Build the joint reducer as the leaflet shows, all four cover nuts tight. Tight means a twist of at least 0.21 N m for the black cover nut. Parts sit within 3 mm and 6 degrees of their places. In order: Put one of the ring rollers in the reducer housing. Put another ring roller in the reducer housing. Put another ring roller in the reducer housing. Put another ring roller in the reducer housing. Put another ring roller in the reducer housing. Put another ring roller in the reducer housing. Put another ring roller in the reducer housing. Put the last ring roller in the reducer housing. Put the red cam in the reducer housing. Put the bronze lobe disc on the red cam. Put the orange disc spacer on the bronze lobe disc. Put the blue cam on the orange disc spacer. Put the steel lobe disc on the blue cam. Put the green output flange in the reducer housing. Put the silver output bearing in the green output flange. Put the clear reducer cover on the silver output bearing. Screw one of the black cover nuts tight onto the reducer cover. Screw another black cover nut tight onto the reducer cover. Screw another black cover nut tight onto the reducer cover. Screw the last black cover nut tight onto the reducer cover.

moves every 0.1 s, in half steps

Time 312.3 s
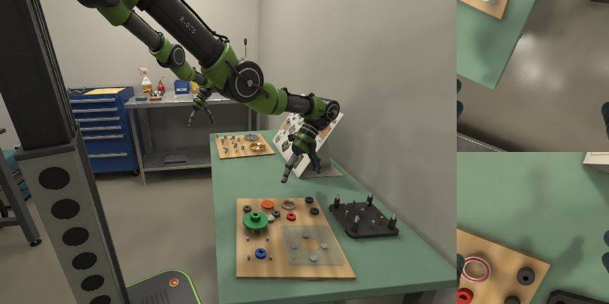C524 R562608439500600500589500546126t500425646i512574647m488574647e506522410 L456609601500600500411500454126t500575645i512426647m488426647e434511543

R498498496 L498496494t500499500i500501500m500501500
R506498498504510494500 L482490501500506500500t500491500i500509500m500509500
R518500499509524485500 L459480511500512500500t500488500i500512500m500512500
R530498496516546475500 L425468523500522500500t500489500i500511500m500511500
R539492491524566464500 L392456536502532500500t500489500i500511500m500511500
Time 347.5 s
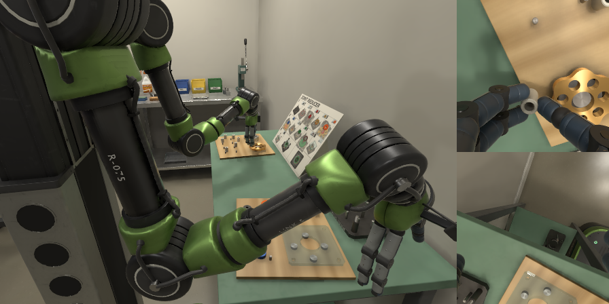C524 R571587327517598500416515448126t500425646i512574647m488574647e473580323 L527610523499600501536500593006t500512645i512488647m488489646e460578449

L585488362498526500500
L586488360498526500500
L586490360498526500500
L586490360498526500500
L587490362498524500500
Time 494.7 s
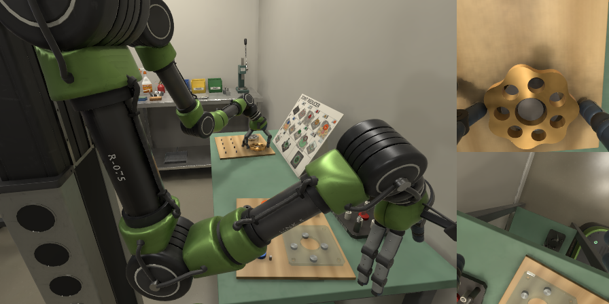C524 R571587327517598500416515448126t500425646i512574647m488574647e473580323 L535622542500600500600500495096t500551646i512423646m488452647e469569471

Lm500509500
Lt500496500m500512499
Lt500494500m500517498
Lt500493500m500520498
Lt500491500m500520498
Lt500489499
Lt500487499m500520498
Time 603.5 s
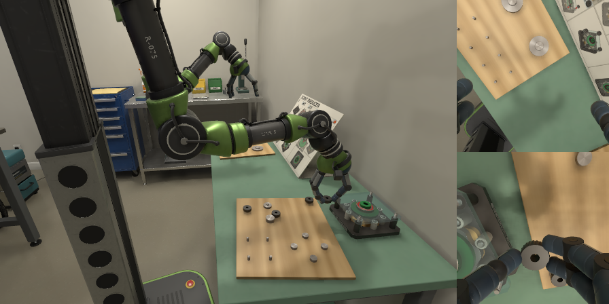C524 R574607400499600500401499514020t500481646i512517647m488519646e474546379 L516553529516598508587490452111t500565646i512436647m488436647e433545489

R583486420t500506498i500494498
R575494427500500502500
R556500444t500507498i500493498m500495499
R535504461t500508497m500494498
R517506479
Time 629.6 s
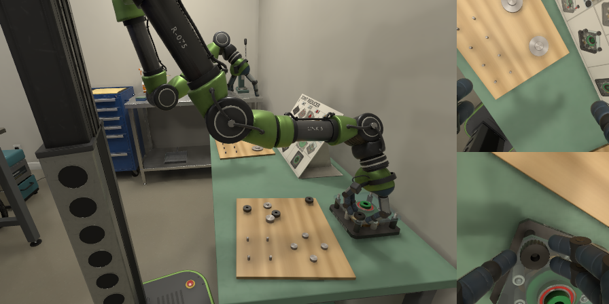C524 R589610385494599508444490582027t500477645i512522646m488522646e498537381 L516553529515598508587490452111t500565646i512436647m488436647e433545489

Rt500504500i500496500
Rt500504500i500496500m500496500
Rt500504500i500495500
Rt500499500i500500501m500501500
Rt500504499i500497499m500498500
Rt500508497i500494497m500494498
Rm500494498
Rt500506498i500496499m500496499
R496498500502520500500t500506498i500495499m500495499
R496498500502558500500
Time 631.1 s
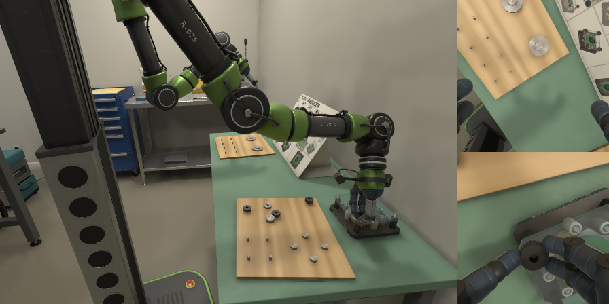C524 R589611385504599511527488596019t500481645i512517646m488518646e508532382 L516553529515598509587490452111t500565646i512436647m488436647e433545489

R494496500500650502500
R496496502500650502500
R496498502500650502500m500493498
R496496502502650502500
R498496502502650502500
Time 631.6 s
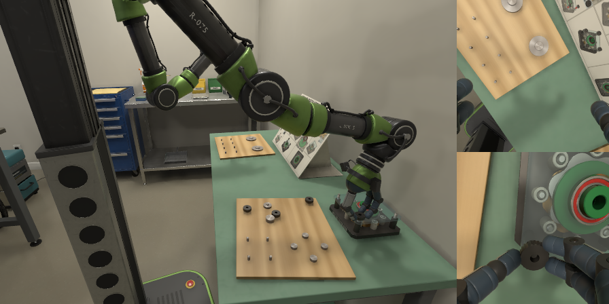C524 R588611386512599501597488520019t500481645i512517646m488518646e517525380 L516553529515598508587490452111t500565646i512436647m488436647e433545489

R498498502504650502500
R500498502504650502500
R500498502504650500500
R500498502502652500500
R500498500502652500500
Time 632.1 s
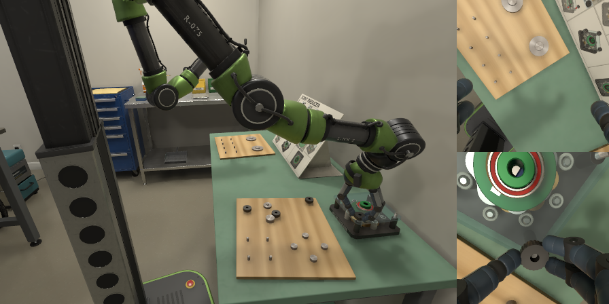C524 R589611386507599491564488424019t500481645i512517646m488518646e512529376 L516553529515598508587490452111t500565646i512436647m488436647e433545489

R500498500504652500500
R500498498504650498500
R500498498502650498500
R500498498502652498500
R500498498502652498500
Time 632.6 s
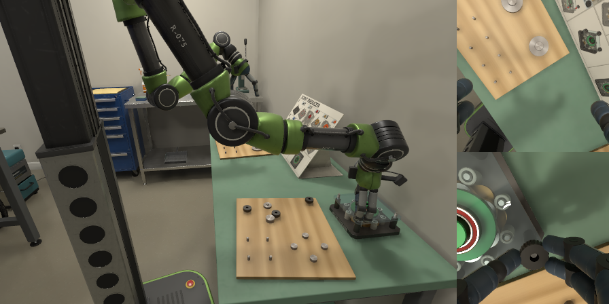C524 R589611386495599490462488408019t500481645i512517646m488518646e500537375 L516553529515598508587490452111t500565646i512436647m488436647e433545489

R500498496502646496500
R500498496500636496500
R500496498500606496500
R498496498500564496500
hold
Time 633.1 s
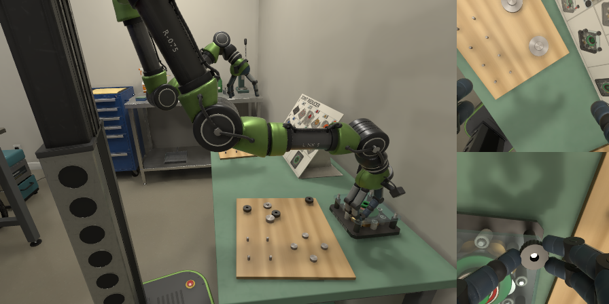C524 R589611386490599498405489470019t500481645i512517646m488518646e493540376 L516553529515598508587490452111t500565646i512436647m488436647e433545489

hold
R498498500
hold
hold
R498494500500486500500t500508497i500495498m500495498
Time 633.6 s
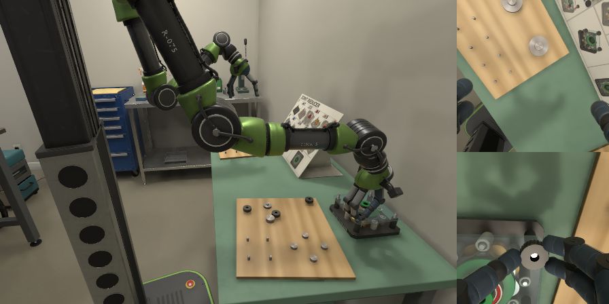C524 R590611386490600498404490473019t500481645i512517646m488518646e492540377 L516553529515598509587490452111t500565646i512436647m488436647e433545489

R496492500500468500500t500503499i500498499m500498499
R496490500500430500500t500499500i500501500m500501500
R494490502500396500500t500498500i500502500m500502500
R494492502500370500500t500497500i500504500m500504500
R496496502500360500500
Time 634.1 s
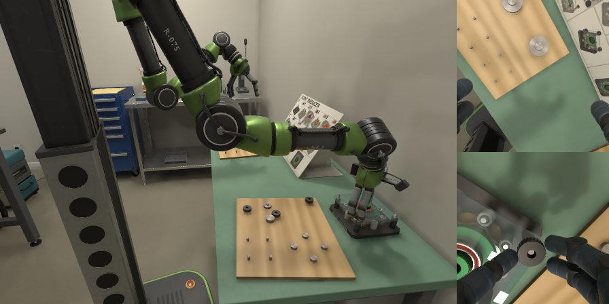C524 R589610386493599491438489422026t500477646i512520646m488521646e495539375 L516553529516598508587490452111t500565646i512436647m488436647e433545489

R498496502502358498500
R498496500502356500500
R498498500502356500500t500499500i500501500
R496498500502356500500i500501500m500501500
R496498500502358502500t500499500m500501501
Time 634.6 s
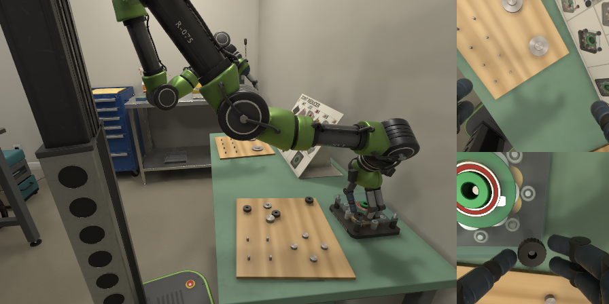C524 R589610386505599490536489407029t500476645i512522646m488522646e507533374 L516553529515598509587490452111t500565646i512436647m488436647e433545489

R494496500500358502500i500501501
R494496498500358502500
R494496498500356502500i500501500
R496496498500356502500
R498496498498356500500
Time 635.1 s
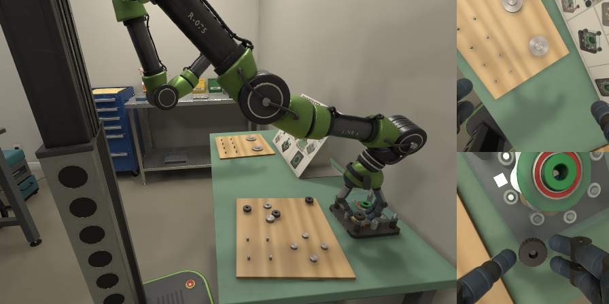C524 R589610386511599499598489485030t500476645i512523646m488523647e517526378 L516553529515598509587490452111t500565646i512436647m488436647e433545489

R498496496498358500500
R498496498498358500500
R498498496498358500500
R498498498498356500500
R498498498498356500500
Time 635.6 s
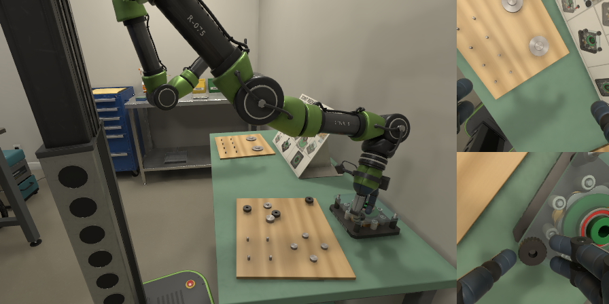C524 R589609385507599509563488577030t500476645i512524646m488523647e514528382 L516553529515598508587490452111t500565646i512436647m488436647e433545489

R498498498498356500500
R500500498498356500500
R500502498498358498500
R500504500498366498500
R500504500498382496500
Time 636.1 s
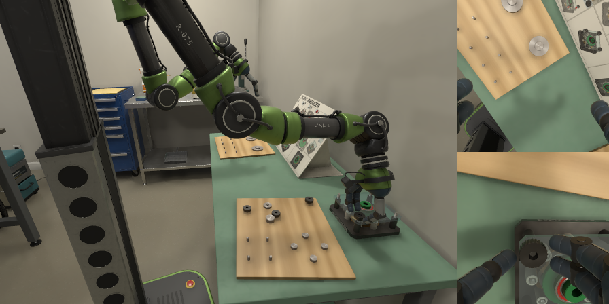C524 R589610385496599511468488594030t500476645i512524646m488523647e503535382 L516553529515598508587490452111t500565646i512436647m488436647e433545489

R500504498498418496500
hold
hold
R498498500
hold
hold
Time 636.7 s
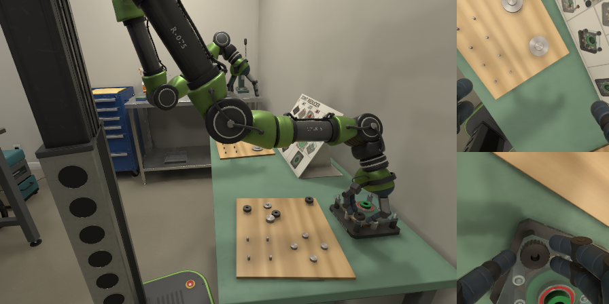C524 R589611385495599509444490582030t500476645i512524646m488523647e498538381 L516553529515598508587490452111t500565646i512436647m488436647e433545489

Rt500505500i500495500m500494500
hold
Rt500505500m500494500
Rt500505500i500495500m500499500
Rt500499500
Rt500501499i500499500m500497499
Rt500506498i500497499m500493498
Rt500511496i500494497m500491497
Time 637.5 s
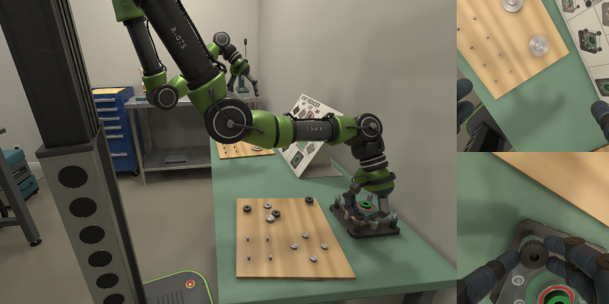C524 R589610385495599509444490582021t500480645i512518647m488518647e498538381 L516553529515598508587490452111t500565646i512436647m488436647e433545489

R498498498500520500500t500512496i500493497m500491497
R496498498500558500500m500491497
R494498500500596502500i500493498
R494498500500624502500m500490497
R494498500500640500500t500512496
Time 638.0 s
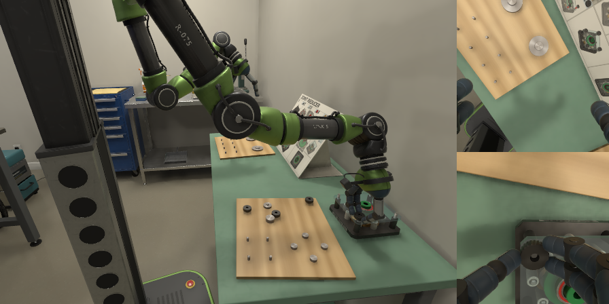C524 R589611385499599511485489598019t500481645i512517646m488518647e503535382 L516553529515598509587490452111t500565646i512436647m488436647e433545489

R494498500500648500500i500493498
R494498500500650502500
R494496502500650502500
R494496502500650502500
R496496502502650502500
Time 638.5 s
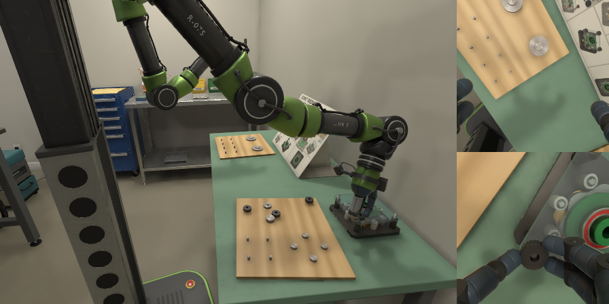C524 R588611386510599506580488559019t500481645i512517646m488517647e515527382 L516553529516598508587490452111t500565646i512436647m488436647e433545489

R496496502502650502500
R498496502502650502500
R498496502502650502500
R500496502504650502500
R500496502504650500500
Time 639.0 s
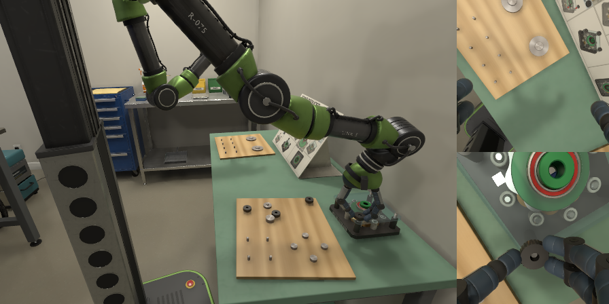C524 R588611386510599494590488457019t500481645i512518646m488517647e516526377 L516553529515598508587490452111t500565646i512436647m488436647e433545489

R500496502504650500500
R500496502502650500500
R500496500502650498500
R502496500502652498500
R500496498502652498500
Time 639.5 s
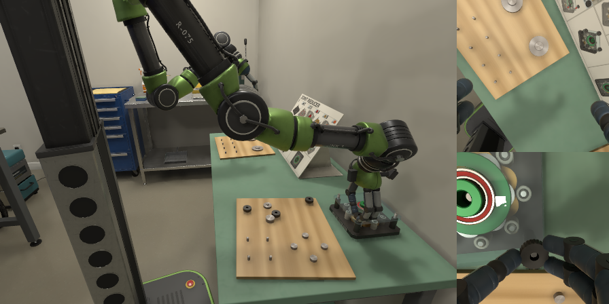C524 R589611386500599488504488401019t500481645i512517646m488517647e505534375 L516553529515598508587490452111t500565646i512436647m488436647e433545489

R500496498502652498500
R500498498502650496500
R500498496502646496500
R500496496500636496500
R500496498500606496500
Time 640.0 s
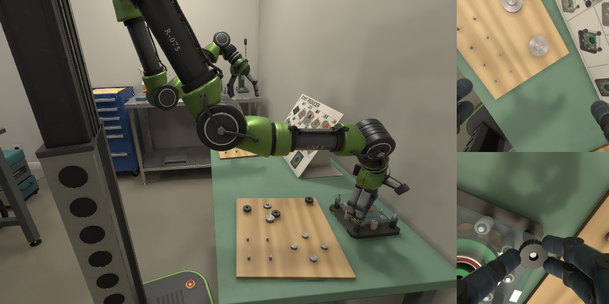C524 R589611386489599495415488448019t500480645i512517646m488516647e494540376 L516553529515598508587490452111t500565646i512436647m488436647e433545489

R500496498500564494500
hold
hold
hold
hold
